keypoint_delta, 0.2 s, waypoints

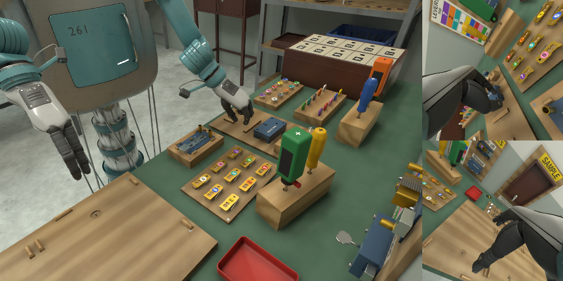R -275 312 372, 0 100 0, 67 0 -75, 96, tips 15 -12 123, 21 106 124, 4 106 125. L 72 429 649, 20 94 27, -83 2 56, 9, tips 15 -30 125, 15 -64 126, 6 -44 74. Base. Camera 1317, -2 61 79, 100 3 0

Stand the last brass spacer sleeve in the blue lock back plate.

R500500500 L560501491487500505497500505t500499500i500500500m500500499 B500500500
